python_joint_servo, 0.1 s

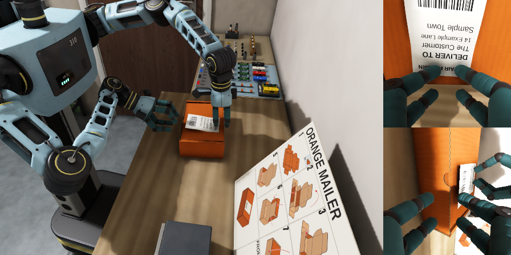R joints 60 21 -91 127 2 -96 86, 431 29 88, 83 17 -53, 52 10 85, 28, tips 19 -24 130, 19 21 130, -19 20 130, -19 -21 130. L joints 109 7 -128 60 -58 69 144, 592 82 88, 8 2 -100, -21 98 0, 16, tips 19 17 129, 19 -15 129, -19 -20 131, -19 20 130. Torso joints 646. Base. Camera 675 -580 634, -21 72 -66, 96 27 0
right.servo_j([1.046, 0.365, -1.590, 2.218, 0.030, -1.682, 1.492])
right.gripper.move(0.028)
right.move_thumb(0.019, -0.024, 0.130)
right.move_index(0.019, 0.021, 0.130)
right.move_middle(-0.019, 0.020, 0.130)
right.move_ring(-0.019, -0.021, 0.130)
left.servo_j([1.901, 0.131, -2.230, 1.045, -1.020, 1.207, 2.508])
left.gripper.move(0.016)
left.move_thumb(0.019, 0.017, 0.129)
left.move_index(0.019, -0.015, 0.129)
left.move_middle(-0.019, -0.020, 0.131)
left.move_ring(-0.019, 0.020, 0.130)
torso.move(0.646)
base.move(0.000, 0.000, 0.000)

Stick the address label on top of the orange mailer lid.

right.servo_j([1.002, 0.394, -1.699, 2.155, -0.108, -1.602, 1.571])
right.gripper.move(0.016)
right.move_thumb(0.019, -0.017, 0.129)
right.move_index(0.019, 0.011, 0.127)
right.move_middle(-0.019, 0.011, 0.128)
right.move_ring(-0.019, -0.011, 0.128)
left.servo_j([1.912, 0.143, -2.237, 1.089, -1.033, 1.185, 2.517])
left.gripper.move(0.023)
left.move_thumb(0.018, 0.020, 0.130)
left.move_index(0.019, -0.019, 0.131)
left.move_middle(-0.019, -0.019, 0.131)
